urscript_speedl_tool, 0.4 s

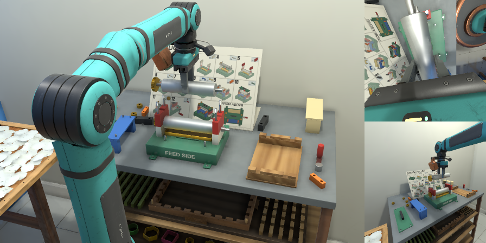R -9 508 1092, 1 100 0, -34 0 -94, 43. Base. Camera 737, -3 50 86, 100 5 0

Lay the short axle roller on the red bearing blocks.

speedl(in_tool([-0.002, 0.000, 0.016, 0.00, 0.00, 0.00]), a=5)
rq_move(178)
set_base([0.000, 0.000, 0.000])
